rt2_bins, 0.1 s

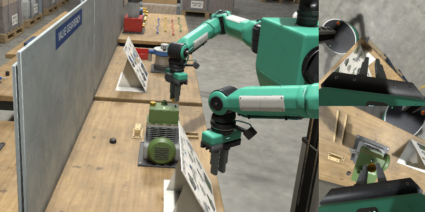R 384 -415 282, 0 0 -100, -31 95 0, 24. L 452 323 320, -1 0 -100, 92 39 -1, 19. Base. Camera 924 1455 933, -23 -91 -34, -97 23 6

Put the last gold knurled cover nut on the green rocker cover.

0 126 128 125 128 128 128 255 128 128 128 128 128 128 211 128 128 128
